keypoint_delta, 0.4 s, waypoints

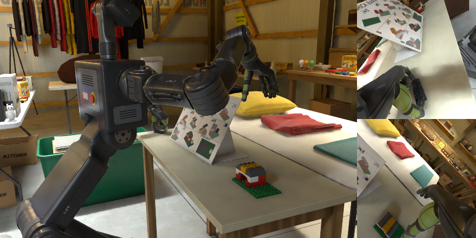R 261 186 1084, 0 100 0, 82 0 58, 96, tips 15 -12 123, 21 106 124, 4 106 125, -13 107 122, -28 104 102. L -121 488 1752, 1 100 1, -79 0 61, 36, tips 15 -11 116, 15 -80 114, 6 -43 72, -10 -41 64, -21 -39 58. Base. Camera 496, -1 23 97, 100 3 0

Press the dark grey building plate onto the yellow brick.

R500500501501500500501500500 L499491500513500490488500509t501493496i501505496m500500498r500500498l500500499 B500500500
